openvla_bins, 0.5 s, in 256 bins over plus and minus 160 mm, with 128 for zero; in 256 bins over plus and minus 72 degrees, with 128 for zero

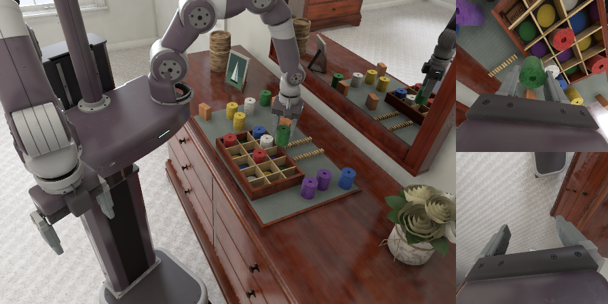R -266 138 622, -2 76 65, 65 -49 58, 94. L 198 -78 1203, -1 75 66, -93 -25 26, 50. Base. Camera 877, 2 -76 -65

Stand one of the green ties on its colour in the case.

128 129 128 128 128 128 255 129 176 107 128 127 127 115 128 128 128
